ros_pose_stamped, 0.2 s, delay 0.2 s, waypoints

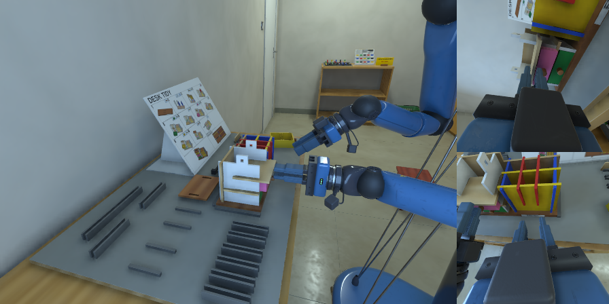R 431 -48 932, 80 17 -57, 21 -98 0, 28. L 471 114 929, 100 0 1, 1 0 -100, 12. Base. Camera 407 724 1267, 29 -86 -42, -95 -30 -4
right_pose: {position: {x: 0.4308, y: -0.0483, z: 0.9318}, orientation: {x: -0.882, y: -0.094, z: -0.459, w: 0.048}}
right_gripper: {position: 0.0278}
left_pose: {position: {x: 0.4713, y: 0.1140, z: 0.9292}, orientation: {x: -0.498, y: 0.499, z: -0.501, w: 0.502}}
left_gripper: {position: 0.0120}
base: {forward: 0.0000, left: 0.0000, turn_left: 0.000}

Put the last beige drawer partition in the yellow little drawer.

right_pose: {position: {x: 0.4313, y: -0.0485, z: 0.9318}, orientation: {x: -0.884, y: -0.089, z: -0.456, w: 0.049}}
left_pose: {position: {x: 0.4790, y: 0.1138, z: 0.9362}, orientation: {x: -0.501, y: 0.497, z: -0.500, w: 0.502}}
base: {forward: -0.0003, left: -0.0007, turn_left: 0.000}
